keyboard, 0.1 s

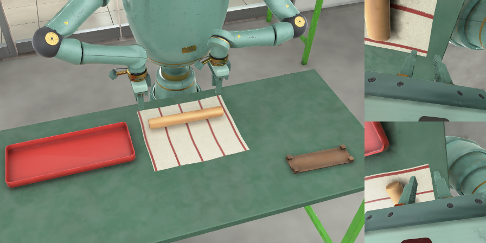R -157 1048 1157, 0 100 0, -28 0 96, 36. L 133 1046 1246, 0 100 1, -26 -1 97, 36. Base. Camera 1104, 0 70 71, 100 0 0

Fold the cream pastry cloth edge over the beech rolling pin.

R> f2 w1 L> f2
